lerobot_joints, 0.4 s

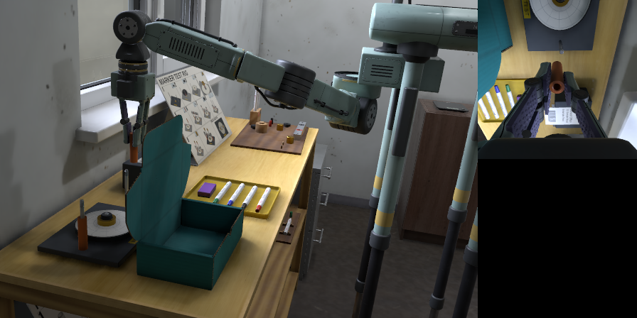R joints -71 107 82 59 -102 -105 -80, 707 397 199, 0 -2 -100, 100 -2 0, 16. Torso joints 617. Base. Camera 229 1382 521, 21 -92 -32, -97 -25 7
{"j1.pos": -71.0, "j2.pos": 107.0, "j3.pos": 82.4, "j4.pos": 59.4, "j5.pos": -102.2, "j6.pos": -105.0, "j7.pos": -80.2, "grip.pos": 13, "t1.pos": 617.2, "forward.pos": 0.0, "left.pos": 0.0, "turn_left.pos": 0.0}

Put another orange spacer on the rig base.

{"j1.pos": -68.8, "j2.pos": 107.3, "j3.pos": 85.0, "j4.pos": 54.3, "j5.pos": -101.4, "j6.pos": -103.9, "j7.pos": -78.6, "grip.pos": 6, "t1.pos": 617.7, "forward.pos": 0.0, "left.pos": 0.0, "turn_left.pos": 0.0}
